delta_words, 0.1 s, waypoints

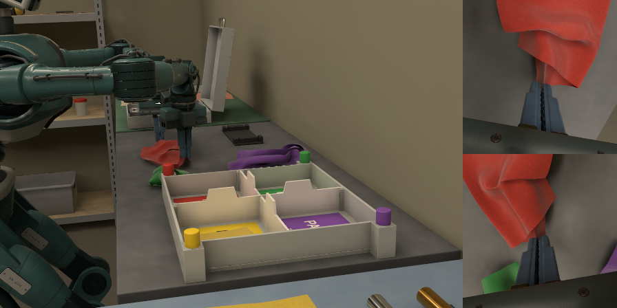R -133 357 1398, -1 100 1, 90 1 44, 2. L -225 360 1602, -1 100 0, -98 -1 -19, 2. Base. Camera 401, -1 25 97, 100 4 0

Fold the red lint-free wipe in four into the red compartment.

R left 26 up 48 away 9 tipaway 0 open 1 L left 14 up 48 away 13 tipaway 0 close 2 B500500500
